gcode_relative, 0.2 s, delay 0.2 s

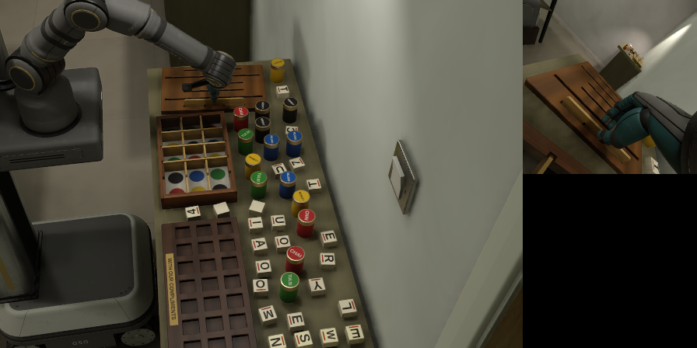R 467 23 50, 1 7 -100, 9 99 7, 12, tips 12 27 104, 18 52 105, 3 52 106. Base. Camera 338 -1231 1139, 14 66 -74, 98 -18 3

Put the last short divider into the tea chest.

G91 G1 X0.0 Y-0.6 Z-4.3 A0.0 B0.0 C0.0 S2.2
M100 (thumb) 0.5 3.9 0.0
M100 (index) 0.0 -3.8 0.0
M100 (middle) 0.0 -4.6 0.0
